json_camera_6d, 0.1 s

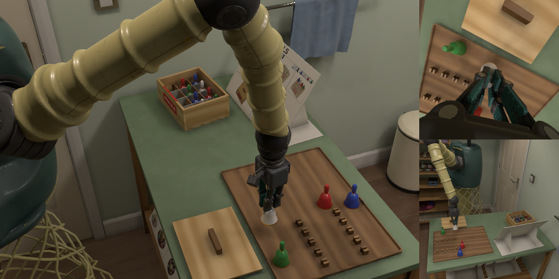R 164 169 1384, 4 78 62, -46 -54 70, 9. Base. Camera 1125, -4 -78 -62
{"arm": {"position": [0.164, 0.169, 1.384], "rotation": [-0.885, 0.318, -0.340, -0.464, -0.539, 0.703], "gripper": 0.009}, "base": [0.000, 0.000, 0.000]}

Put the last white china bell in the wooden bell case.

{"arm": {"position": [0.152, 0.119, 1.373], "rotation": [-0.885, 0.317, -0.341, -0.464, -0.537, 0.705], "gripper": 0.006}, "base": [0.000, 0.000, 0.000]}
